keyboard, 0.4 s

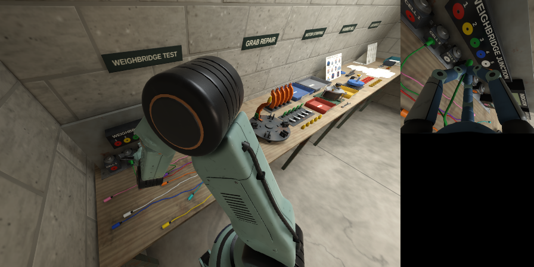R -277 501 417, -46 42 78, 65 -45 62, 2, tips 0 -10 147, 5 3 145, -8 7 147. Base. Camera 1567, 0 69 72, 100 0 0

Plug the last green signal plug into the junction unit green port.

> a29 f5 w23 q4 x2
